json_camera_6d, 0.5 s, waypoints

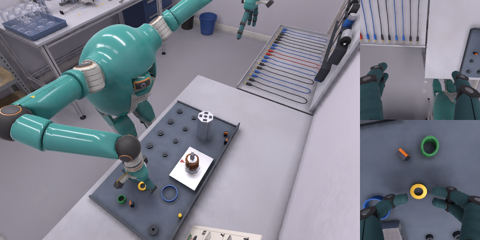R -137 231 735, 3 66 75, -79 -45 42, 43, tips 0 -30 129, 12 29 131, -12 30 130. L 296 -409 911, 2 66 76, -55 64 -54, 126, tips 0 75 145, 12 -74 147, -12 -74 147. Base. Camera 728, -2 -65 -76
{"right": {"position": [-0.137, 0.231, 0.735], "rotation": [-0.611, 0.609, -0.506, -0.791, -0.447, 0.418], "gripper": 0.043, "thumb": [0.000, -0.030, 0.129], "index": [0.012, 0.029, 0.131], "middle": [-0.012, 0.030, 0.130]}, "left": {"position": [0.296, -0.409, 0.911], "rotation": [0.833, 0.405, -0.377, -0.553, 0.638, -0.536], "gripper": 0.126, "thumb": [0.000, 0.075, 0.145], "index": [0.012, -0.074, 0.147], "middle": [-0.012, -0.074, 0.147]}, "base": [0.000, 0.000, 0.000]}

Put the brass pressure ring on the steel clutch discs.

{"right": {"position": [-0.135, 0.248, 0.746], "rotation": [-0.618, 0.603, -0.504, -0.785, -0.445, 0.430], "gripper": 0.043, "thumb": [0.000, -0.030, 0.129], "index": [0.012, 0.030, 0.131], "middle": [-0.012, 0.030, 0.131]}, "left": {"position": [0.296, -0.409, 0.911], "rotation": [0.833, 0.406, -0.377, -0.553, 0.638, -0.536], "gripper": 0.126, "thumb": [0.000, 0.075, 0.145], "index": [0.012, -0.074, 0.147], "middle": [-0.012, -0.074, 0.147]}, "base": [0.000, 0.000, 0.000]}
